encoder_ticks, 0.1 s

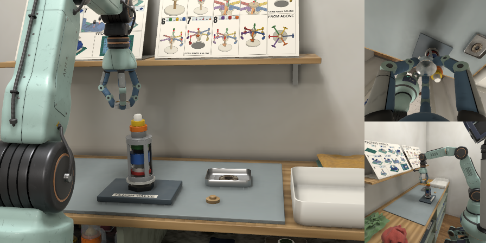R joints -8 11 82 -1 76 99, 475 65 255, 0 0 -100, -1 -100 0, 36, tips 0 -24 145, 23 14 146, -23 14 146. Torso joints 171. Base. Camera -663 -463 450, 94 29 -20, 29 -96 -3
1956,2169,2983,2033,2917,3174,36,0,-24,145,23,14,146,-23,14,146,171,0,0,2048

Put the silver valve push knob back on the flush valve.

2009,2122,3035,2041,2914,3120,21,0,5,128,-14,-9,118,15,-8,118,171,0,0,2048
